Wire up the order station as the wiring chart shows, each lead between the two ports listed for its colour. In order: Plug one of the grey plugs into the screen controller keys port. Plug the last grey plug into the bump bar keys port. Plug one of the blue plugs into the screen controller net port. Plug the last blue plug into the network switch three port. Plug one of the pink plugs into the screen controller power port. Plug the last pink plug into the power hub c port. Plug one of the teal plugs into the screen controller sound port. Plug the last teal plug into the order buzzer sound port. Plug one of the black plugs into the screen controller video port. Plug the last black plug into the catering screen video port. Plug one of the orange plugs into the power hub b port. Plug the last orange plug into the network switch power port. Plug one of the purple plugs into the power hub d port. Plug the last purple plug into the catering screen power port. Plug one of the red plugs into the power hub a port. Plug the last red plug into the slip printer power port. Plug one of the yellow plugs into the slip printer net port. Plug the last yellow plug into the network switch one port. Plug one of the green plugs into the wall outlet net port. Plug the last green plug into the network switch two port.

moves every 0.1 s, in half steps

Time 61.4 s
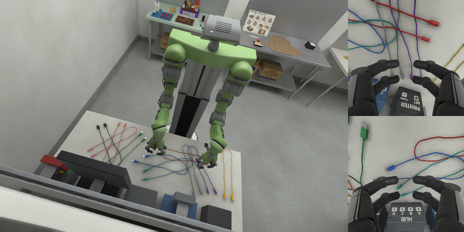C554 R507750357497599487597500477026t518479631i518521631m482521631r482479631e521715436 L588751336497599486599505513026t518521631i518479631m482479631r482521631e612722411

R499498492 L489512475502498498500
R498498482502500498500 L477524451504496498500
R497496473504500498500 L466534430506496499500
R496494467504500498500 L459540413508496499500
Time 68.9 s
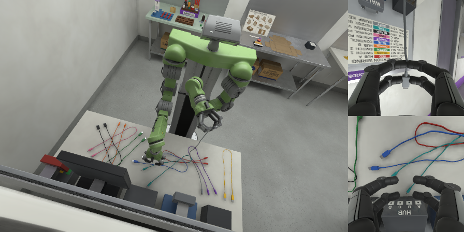C554 R505748340499600495597500476026t518479631i518521631m482521631r482479631e518708416 L571652346535524410593500536000t519507629i518496629m482487630r482514629e582705418

L502364502485500494500
L502364502483500494500
L504374500485500494500
L504392500488502497500
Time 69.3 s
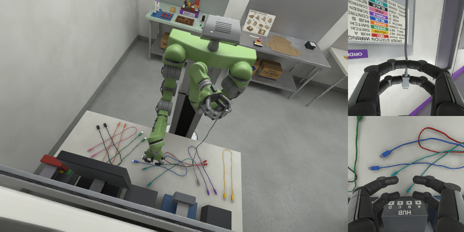C554 R505748340499600495597500476026t518479631i518521631m482521631r482479631e518708416 L572624346537514408593500537000t519507629i518496629m482487630r482514629e572688414

L502412502492502497500
L502428502
Re500502498 L502444502e498452498
L502458502
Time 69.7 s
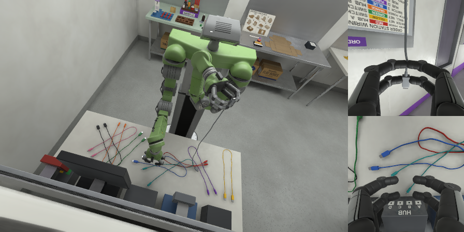C554 R505749340499600495597500476026t518479631i518521631m482521631r482479631e518708416 L572608346537511408593500537000t519507629i518496629m482487630r482514629e568675413

L502470502
L502476502
L502476502
L502476504
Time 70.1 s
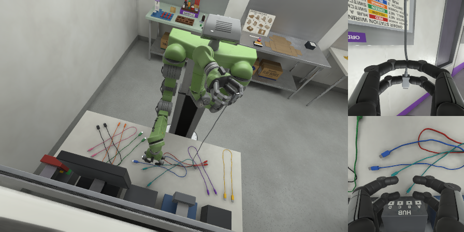C554 R505748340499600495597500476026t518479631i518521631m482521631r482479631e518708416 L572602346536510407593500536000t519507629i518496629m482487630r482514629e568670412

L504470504498500500500
L504458502496500500500
L504436502492500497500
L504410500488500497500
